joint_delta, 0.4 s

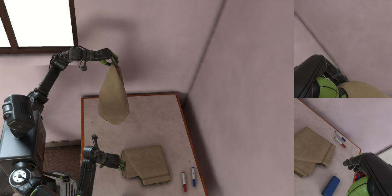R joints 87 42 -61 117 64 -102 64, 476 -152 339, 0 0 -100, 100 0 0, 96, tips 15 -12 123, 21 106 124, 4 106 125, -13 107 122, -28 104 102. L joints 123 56 -67 98 61 -82 41, 519 307 650, 64 5 -77, -76 -6 -64, 1, tips 15 -37 125, 22 -52 126, 4 -53 127, -12 -47 122, -28 -49 109. Torso joints 461. Base. Camera 399 -751 1673, 20 61 -77, 98 -16 13

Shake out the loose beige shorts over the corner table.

Rt500500500 L501500500499501499500499t506458477i496526487m501515492r500500500l500500500 B500500500
